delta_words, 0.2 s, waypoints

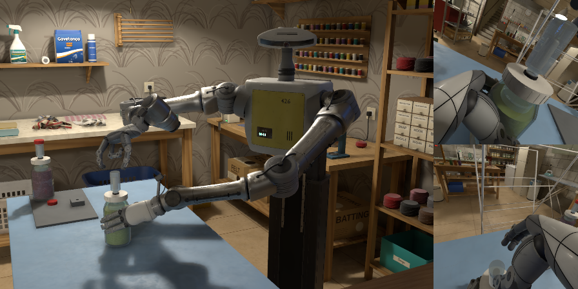R -335 409 1429, -10 89 -45, -98 0 22, 56, tips 13 15 134, 25 87 136, 7 87 136, -11 43 71. L -331 592 1419, -68 50 54, 62 0 78, 78, tips 11 -2 134, 25 -95 135, 6 -98 135, -11 -98 131. Base. Camera 674, 0 23 97, 100 0 0

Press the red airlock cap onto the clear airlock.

R left 34 up 5 away 37 cw 6 close 1t500500500i500500500m500499500r500500499 L right 0 tipaway 0 close 15t498475499i499511500m500507500r501504500
